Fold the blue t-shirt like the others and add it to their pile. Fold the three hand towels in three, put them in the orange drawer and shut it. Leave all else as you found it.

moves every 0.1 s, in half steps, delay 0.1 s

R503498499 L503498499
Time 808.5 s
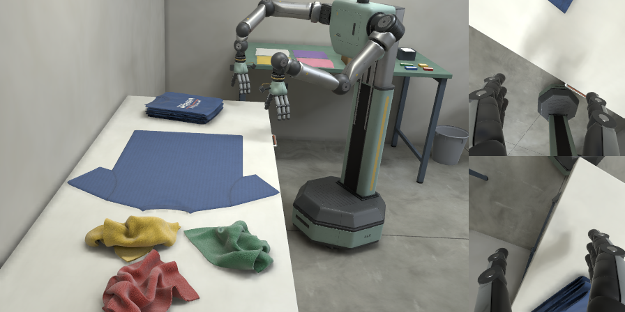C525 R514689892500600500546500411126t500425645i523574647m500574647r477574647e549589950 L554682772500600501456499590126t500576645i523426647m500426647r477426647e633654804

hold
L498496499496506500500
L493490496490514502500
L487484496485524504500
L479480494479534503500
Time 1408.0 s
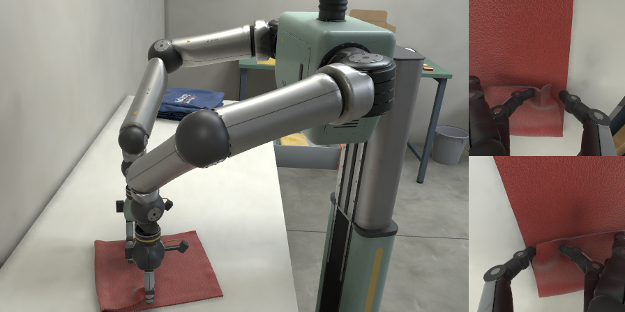C525 R440702537500600500519500402039t500471645i523602630m500528647r477600631e454582592 L456702486499600500518500402040t500529645i523398630m500472647r477400632e490581440

R501498506t500501500m500499500 L503498495t500499500r500498498
R501498506 L503498495
Lr500498498
Rr500502498
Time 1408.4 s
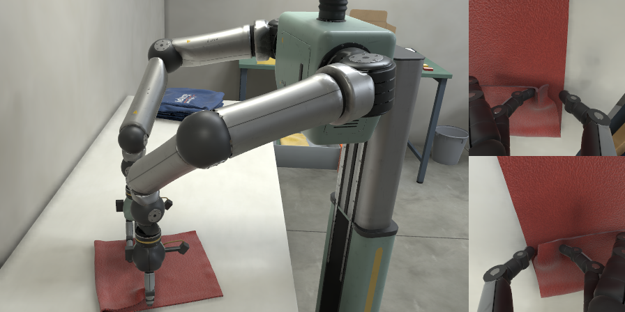C525 R440702538500600500519500402038t500472645i523603629m500528647r477601631e454582593 L456702484499600500518500402039t500529645i523397629m500472647r477402634e491581438

hold
Rm500499500 Lr500498498
R501496502 L504498501
R501486502 L504486501
R503474503m500499500 L504474499
R509466504 L508464500
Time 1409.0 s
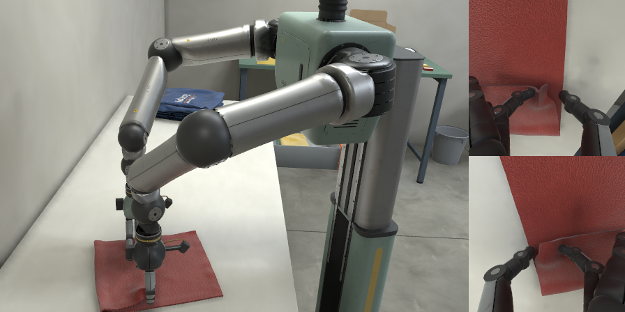C525 R440701538500600500519500402038t500472645i523603629m500527647r477601631e454581593 L456700484499600500518500402039t500529645i523397629m500472647r477404635e491580438

R517462508 L519462505
R532464512 L535466510
R550472516 L552474516e502482492
R561482518e499488520 L561482522e501488496
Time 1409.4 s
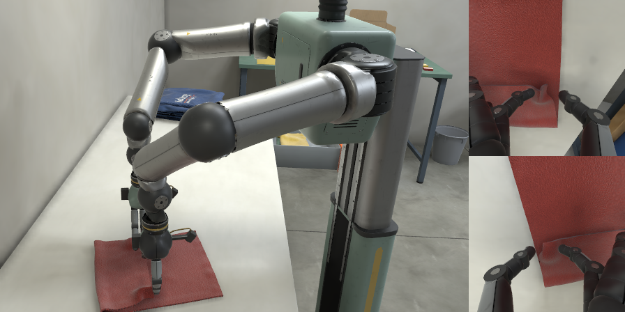C525 R445693540500600500519500402037t500472645i523603629m500527647r477601631e453576598 L461693486499600500518500402038t500529645i523397629m500472647r477404635e492576434

R567488520e500492516 L564488523
R565496519 L564496523
R561502518 L561500520
R559506518 L559504520
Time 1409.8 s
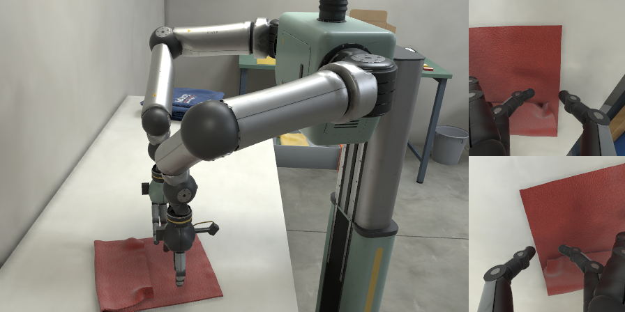C525 R458691544499600500519500402037t500472645i523603629m500527647r477601631e454575603 L475691490499600500518500402038t500529645i523397629m500472647r477404635e493575433

R559508518 L559508520
R556512515 L555514519
R554514515e502514500 L551516518
R542514512 L540514515
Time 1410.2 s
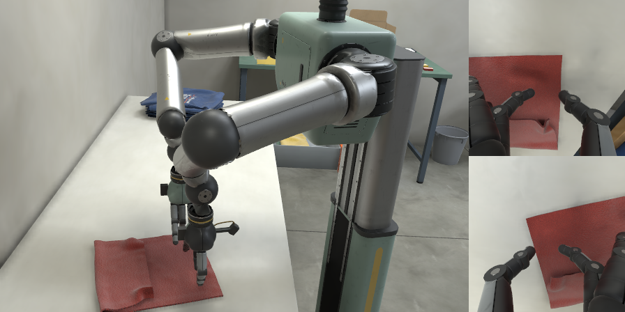C525 R470694548500600500518500402037t500472645i523603629m500527647r477601631e454578605 L487694494499600500518500402038t500529645i523397629m500472647r477404635e493579433

R529510509 L528510511
R516506504 L516506504
hold
hold
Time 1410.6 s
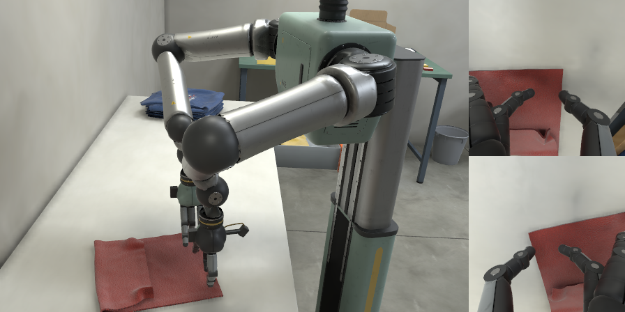C525 R475696549500600500519500402037t500472645i523603629m500527647r477601631e455580605 L492696496499600500518500402038t500529645i523397629m500472647r477404635e493582434

R502498500 L502498500
hold
R504502501 L505502503
R508506502 L511504505500498500500
R510510502500498500500 L515508506500496500500
R512512503 L517512508500496500500
